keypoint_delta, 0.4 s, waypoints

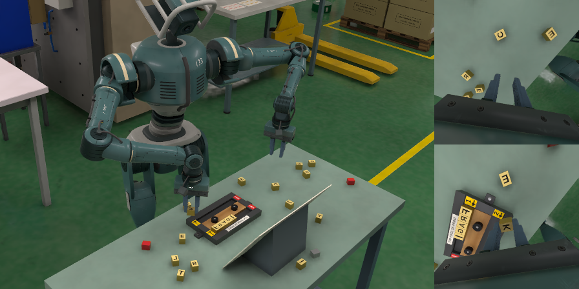R -27 1089 1364, 1 100 1, -100 1 8, 25. L 290 1054 1688, -1 100 -1, -91 0 42, 28. Base. Camera 1163, 3 52 85, 100 -6 0

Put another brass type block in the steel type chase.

R538501510484501479517501518 L500500500 B500500500
